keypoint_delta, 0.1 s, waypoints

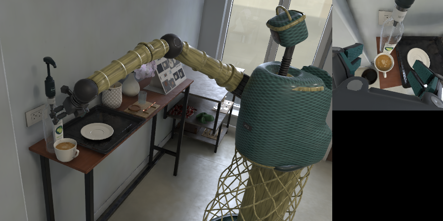R -362 630 1117, -47 75 46, 70 1 71, 112. Base. Camera 1878, 4 45 89, 100 -10 0

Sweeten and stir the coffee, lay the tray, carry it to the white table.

R496528501501506499512506500 B500500500
